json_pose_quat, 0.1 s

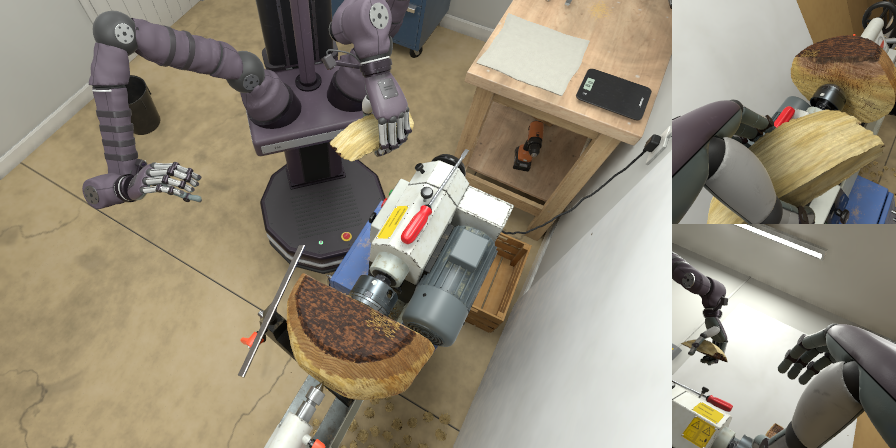R 483 -356 1216, 39 88 -26, 11 24 96, 74, tips 15 -2 140, 21 86 141, 4 87 140, -13 87 136, -28 90 121. L 511 60 1280, 11 -9 -99, -98 -19 -9, 47, tips 15 -1 141, 21 -69 139, 4 -57 139, -13 -60 135, -28 -70 120. Camera 1102 -148 2053, -47 9 -88, 24 97 -3
{"right": {"position": [0.483, -0.356, 1.216], "rotation": [0.126, 0.167, 0.777, 0.594], "gripper": 0.074, "thumb": [0.015, -0.002, 0.140], "index": [0.021, 0.086, 0.141], "middle": [0.004, 0.087, 0.140], "ring": [-0.013, 0.087, 0.136], "little": [-0.028, 0.090, 0.121]}, "left": {"position": [0.511, 0.060, 1.280], "rotation": [0.000, -0.768, 0.636, -0.073], "gripper": 0.047, "thumb": [0.015, -0.001, 0.141], "index": [0.021, -0.069, 0.139], "middle": [0.004, -0.057, 0.139], "ring": [-0.013, -0.060, 0.135], "little": [-0.028, -0.070, 0.120]}}

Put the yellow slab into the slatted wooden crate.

{"right": {"position": [0.465, -0.387, 1.209], "rotation": [0.122, 0.191, 0.795, 0.563], "thumb": [0.015, -0.003, 0.139], "index": [0.021, 0.087, 0.141], "ring": [-0.012, 0.087, 0.136], "little": [-0.028, 0.089, 0.121]}, "left": {"position": [0.485, 0.123, 1.290], "rotation": [-0.005, -0.788, 0.612, -0.060], "gripper": 0.032, "thumb": [0.016, -0.018, 0.141], "index": [0.021, -0.058, 0.137], "middle": [0.004, -0.056, 0.138], "ring": [-0.013, -0.061, 0.135], "little": [-0.028, -0.068, 0.120]}}
